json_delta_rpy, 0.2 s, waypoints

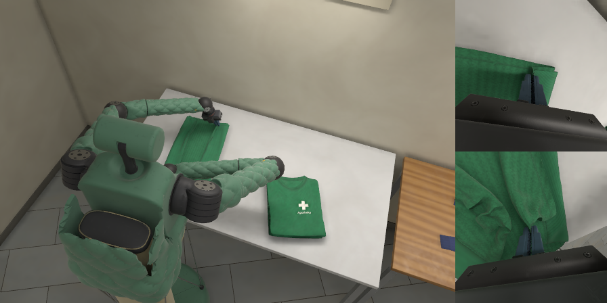R 371 -34 860, 0 -31 -95, -10 -95 31, 4. L 912 -57 850, 21 -30 -93, 2 -95 31, 4. Base. Camera -559 -487 2609, 58 14 -80, 27 -96 2

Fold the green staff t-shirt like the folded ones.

{"right": {"position": {"x": -0.5, "y": 3.5, "z": -9.2}, "rotation": {"roll": -0.4, "pitch": 0.1, "yaw": 0.0}, "grip": 0.00}, "left": {"position": {"x": -0.1, "y": 1.6, "z": -5.4}, "rotation": {"roll": -0.1, "pitch": -0.1, "yaw": 0.0}, "grip": 0.00}}
